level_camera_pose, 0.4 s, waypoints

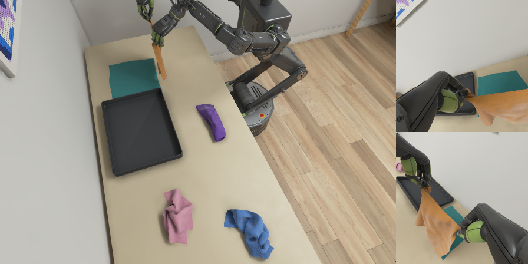R -256 767 1174, 4 96 -27, -71 -17 -68, 0, tips 13 42 125, 18 51 126, 4 50 125, -12 47 122, -28 49 109. L -188 762 987, -24 97 3, 76 17 63, 0, tips 14 -47 121, 22 -57 126, 4 -54 123, -12 -52 122, -28 -54 109. Base. Camera 1835, 0 85 52, 100 0 0
R436692544504596473429483432000t500500500i500500500m500500500r500500500l500500500 L453690497476597503576517563000t500500500i500500500m500500500r500500500l500500500 B500500500

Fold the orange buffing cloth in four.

R434695543504596473430483431000t504522491i502486494m501494497l500501500 L451694496475597503576517563000t503490495i499510496m500501500l500499500
